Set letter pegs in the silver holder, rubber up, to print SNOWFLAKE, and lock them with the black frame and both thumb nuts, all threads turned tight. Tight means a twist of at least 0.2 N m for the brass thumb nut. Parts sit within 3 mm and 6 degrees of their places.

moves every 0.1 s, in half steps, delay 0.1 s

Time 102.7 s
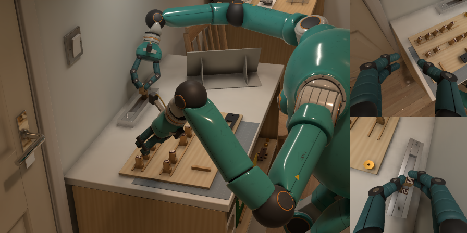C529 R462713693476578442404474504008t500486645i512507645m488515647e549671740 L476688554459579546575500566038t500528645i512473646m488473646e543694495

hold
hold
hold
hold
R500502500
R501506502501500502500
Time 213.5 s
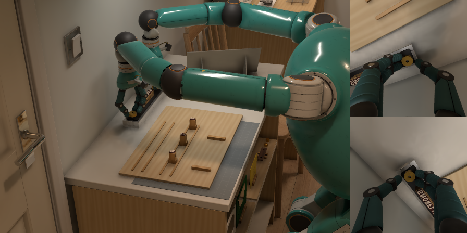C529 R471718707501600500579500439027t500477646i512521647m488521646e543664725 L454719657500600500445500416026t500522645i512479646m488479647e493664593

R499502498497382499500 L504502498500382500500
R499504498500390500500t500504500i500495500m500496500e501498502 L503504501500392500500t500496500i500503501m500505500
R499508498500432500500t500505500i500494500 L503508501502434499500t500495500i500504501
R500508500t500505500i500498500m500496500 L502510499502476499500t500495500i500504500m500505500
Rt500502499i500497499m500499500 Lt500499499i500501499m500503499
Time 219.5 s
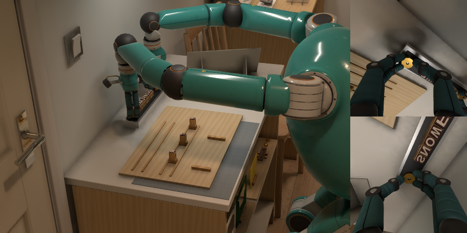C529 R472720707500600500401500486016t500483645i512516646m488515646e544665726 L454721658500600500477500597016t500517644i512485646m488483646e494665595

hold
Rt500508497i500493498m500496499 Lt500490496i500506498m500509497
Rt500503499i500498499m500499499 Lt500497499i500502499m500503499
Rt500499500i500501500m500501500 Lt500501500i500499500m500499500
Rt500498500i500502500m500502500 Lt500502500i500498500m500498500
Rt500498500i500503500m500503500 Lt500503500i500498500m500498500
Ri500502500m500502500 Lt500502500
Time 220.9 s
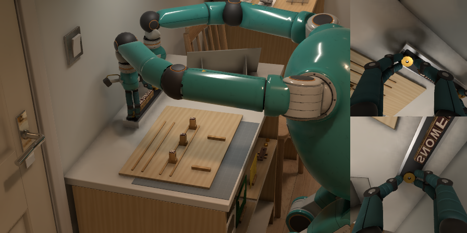C529 R472718707500600500402500478024t500479645i512520647m488519646e544664726 L454720658500600500471500596023t500520645i512481646m488480646e494665595

R499502503499388498500i500501500m500502501 L497502497500388500500t500501500i500498501m500499500
R498500501497384499500e499498498 L498500496500384500500t500502500i500497501
R496500502497382499500t500499500 L500500496500382500500t500502501
R496498502500382500500 L500500496500382500500
R498502501500384500500 L500502496499384498500
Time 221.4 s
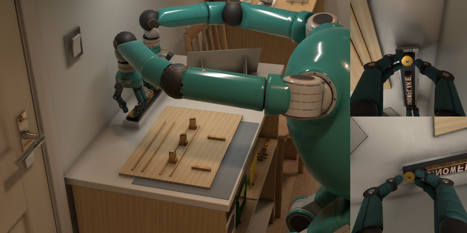C529 R472718707500600499471500404026t500478645i512521647m488521647e544664726 L454720658500600500402500521026t500522645i512480646m488479647e494664594

R497500499499384498500e498496496 L501500497499384498500
R497500499499384498500 L502500499500384500500
R497498499499384498500 L501498497500384500500
R499500498499382498500 L503498497500384500500
R499500498497382499500e500498500 L504500500500384500500
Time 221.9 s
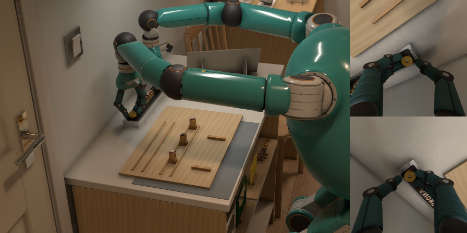C529 R471718707501600500572499431027t500477645i512521647m488521647e543665725 L454720657500600500437500423026t500522646i512479646m488479647e493664593

R498502496497384499500 L503504501500382500500
R499504498500392500500t500503500i500496500m500496500 L503504501500390500500t500495500i500503501m500504500
R501508497500432500500t500504500i500495500m500495500 L502508499500432500500i500504501m500505500
R500510500500476500500i500495500m500495500 L502510499t500495500i500505500m500505500
Rt500499500i500499499m500499499 Lt500498499i500502499m500502499
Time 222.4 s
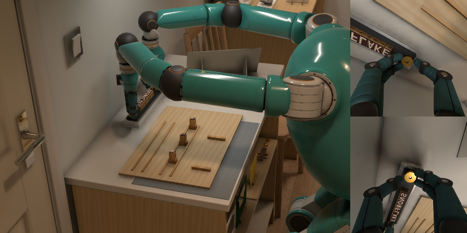C529 R471720707500600500600500509021t500480645i512519647m488518647e543665725 L455721657500600500517500401020t500518646i512481647m488481647e493665593

R500504500500508500500t500504498i500495498m500496498 L499504498500508500500t500494497i500505498m500505498
R498502501500550500500t500510496i500491496m500491496 L497502499500548500500t500489495i500508497m500509497
R498500501501594502500t500517493i500486495m500486495e500494500 L497502499500592500500i500509497m500509497
R498500501501612502500t500521490i500482493m500481493 L497500499500612500500t500488495i500511496m500510496
R501498502501616502500t500520491 L496500500500616500500t500488495m500511496
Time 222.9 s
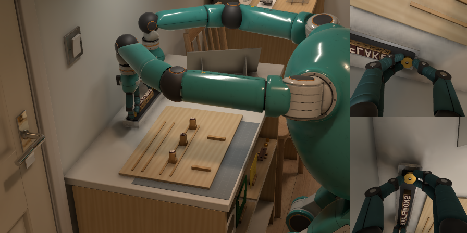C529 R471720707500600500593500463016t500483644i512517646m488516646e543665725 L454722657500600500471500404016t500516644i512483646m488483646e493665593

R501498502503618501500m500483494 L496500502500618500500t500487495i500511496m500512496
R501500502503618501500t500519491m500485494e503494501 L496500502500618500500
R503500501501616502500t500518492i500484494 L499500503500616500500t500486494
R503498501501616502500i500485495m500486495 L499500503501616502500
R503498501501618502500t500517493i500486495m500487495 L499500503501618502500
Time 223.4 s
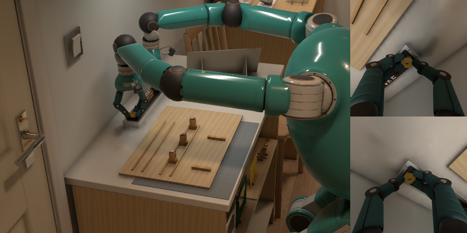C529 R471720707500600500509500400016t500483644i512516646m488515646e544665726 L454722657500600500402500483015t500516644i512484646m488483646e494665594

R504500498501618502500e502496504 L499500503500618500500t500487495m500511497
R504500498500616500500 L502500504498616501500
R502500499500616500500t500513495i500490497m500491497 L502500504501616502500t500490496i500508497m500508497
R501500497503616501500t500504498i500497499m500497499 L502500504501616502500t500497499i500503499m500503499
R501498497503608501500t500499500i500501500m500501500e503494501 L503498503500608500500t500501500i500499500m500499500
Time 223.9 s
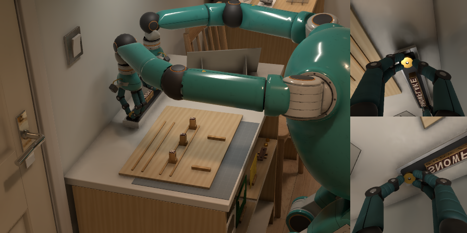C529 R472720707500600500415500447017t500482644i512516646m488515646e544665726 L454722658500600500440500580016t500516644i512483646m488483646e494665595

R501494497500568500500t500498500i500502500m500502500 L501494502500568500500t500502500i500498500m500498500
R500488500500518500500i500503500m500502500 L500488500500518500500t500503500i500498500m500497500
R500490500500456500500 L497490499500456500500t500502500
R499496503499406498500m500502500 L497498499500406500500
R499502503499386498500t500499500i500501500m500503500 L499502498500386500500t500502500i500499500
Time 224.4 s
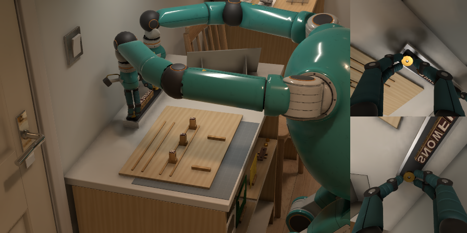C529 R472718707500600500408500461022t500480645i512519646m488518646e544664726 L454720658500600500454500589022t500519645i512480646m488480646e494665596

R498500501497384499500t500498500i500501500e500500500 L498500496500384500500t500503500i500499500m500499500
R498500501499384498500i500502500 L498500496500384500500i500499500
R496500502499384498500t500498501 L500500496500384500500i500499500
R496502500499384498500e497496495 L500500496500384500500
R497500499497384499500 L500500496500384500500
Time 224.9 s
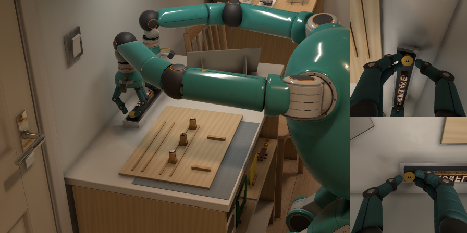C529 R471719707501600500492500400027t500478645i512521646m488521646e543664725 L454720657500600500400500500026t500522645i512479646m488479646e494665594

R497498499498382501500 L501500497499384498500
R499500498500382500500 L504502498499382498500
R497500499499384498500 L504500500500382500500
R499500498499384498500e499496498 L504500498500384500500
R499502498499384498500 L502502499500384500500
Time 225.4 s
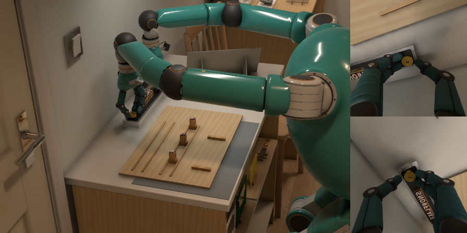C529 R471719707501600500585499448027t500477646i512522646m488521646e543665725 L454720657500600500455500410026t500522645i512479646m488479646e493665593

R499504498499390498500t500504500i500497500m500497500 L503504501500392500500t500497500i500504500m500503500
R501508497500432500500t500505500i500496500m500496500 L503506501500432500500m500504500
R501510497500476500500t500505500 L500510500t500497500i500504500
R500506500i500496500m500501500 L499508498500496500500t500497500i500503500m500499500
R498504501500508500500t500504498i500498499m500498499 L499504498500508500500t500496499i500504499m500504499
